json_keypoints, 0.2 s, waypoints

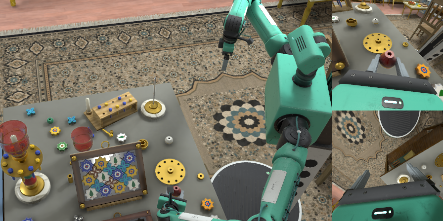R 354 -227 1127, 0 0 -100, 0 100 0, 110. L 485 373 865, -8 -87 -50, -100 9 -1, 46. Base. Camera 503 1182 2298, 5 -66 -75, -99 -15 7
{"right": {"points": [354.1, -227.0, 1247.4, 354.1, -291.7, 1127.3, 354.0, -161.7, 1127.6]}, "left": {"points": [494.7, 476.8, 924.6, 452.9, 376.0, 864.9, 518.1, 369.9, 865.4]}, "base": [0.0, 0.0, 0.000]}

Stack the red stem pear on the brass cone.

{"right": {"points": [354.4, -226.9, 1247.1, 354.2, -291.9, 1127.1, 354.2, -161.9, 1127.1]}, "left": {"points": [526.4, 400.5, 985.1, 488.7, 299.5, 925.0, 546.3, 294.4, 925.3]}}
